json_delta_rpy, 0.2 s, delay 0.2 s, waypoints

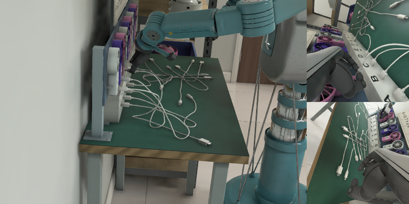R 328 -325 100, 34 -20 -92, 51 86 0, 15, tips 18 26 106, 17 68 108, 7 43 74. L 610 279 133, 48 2 -88, -2 100 1, 1, tips 18 -35 106, 19 -57 108, 6 -45 62. Base. Camera 453 1626 605, 5 -92 -39, -99 -8 6

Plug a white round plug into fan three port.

{"right": {"position": {"x": 0.7, "y": 0.7, "z": -0.4}, "rotation": {"roll": 0.1, "pitch": -0.4, "yaw": 0.3}, "grip": 0.16, "thumb": {"thumb_x": 0.4, "thumb_y": -0.4, "thumb_z": -0.2}, "index": {"index_x": 0.0, "index_y": 0.0, "index_z": -0.1}, "middle": {"middle_x": 0.0, "middle_y": 0.0, "middle_z": 0.1}}, "left": {"position": {"x": 3.1, "y": -1.0, "z": 1.3}, "rotation": {"roll": 0.0, "pitch": -0.1, "yaw": 0.0}, "grip": 0.00, "thumb": {"thumb_x": 0.2, "thumb_y": -9.4, "thumb_z": -5.6}, "index": {"index_x": 2.0, "index_y": 9.8, "index_z": -5.8}, "middle": {"middle_x": 0.0, "middle_y": 0.7, "middle_z": 0.9}}, "base": {"forward": 0.0, "left": 0.7, "turn_left": 0.0}}
